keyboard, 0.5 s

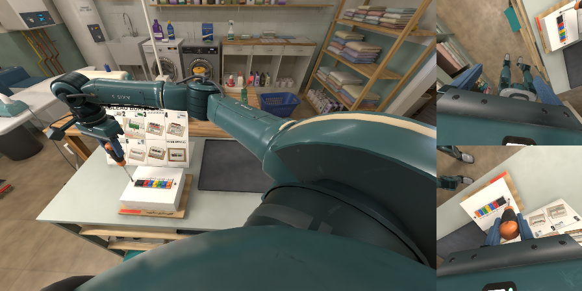R -337 363 346, -2 100 0, -95 -2 32, 32. L -334 163 24, 0 100 0, 70 1 71, 109. Base. Head -45 44. Camera 625, 0 70 72, 100 0 0

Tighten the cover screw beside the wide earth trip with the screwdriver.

R> d2 s5 k1 e62 x32
